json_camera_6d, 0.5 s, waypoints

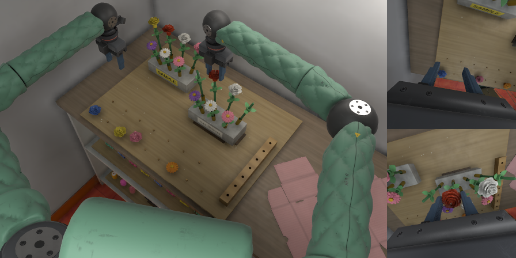R 77 -195 1309, 3 62 79, 78 48 -41, 43. L -293 -251 1387, 0 57 83, 78 52 -36, 55. Base. Camera 2017, 0 -56 -83
{"right": {"position": [0.077, -0.195, 1.309], "rotation": [0.631, -0.620, 0.467, 0.775, 0.484, -0.406], "gripper": 0.043}, "left": {"position": [-0.293, -0.251, 1.387], "rotation": [0.630, -0.642, 0.438, 0.777, 0.518, -0.358], "gripper": 0.055}, "base": [0.000, 0.000, 0.000]}

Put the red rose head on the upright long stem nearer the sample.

{"right": {"position": [0.083, -0.183, 1.317], "rotation": [0.631, -0.620, 0.467, 0.775, 0.484, -0.406], "gripper": 0.040}, "left": {"position": [-0.292, -0.251, 1.386], "rotation": [0.630, -0.642, 0.437, 0.777, 0.519, -0.357], "gripper": 0.055}, "base": [0.000, 0.000, 0.000]}
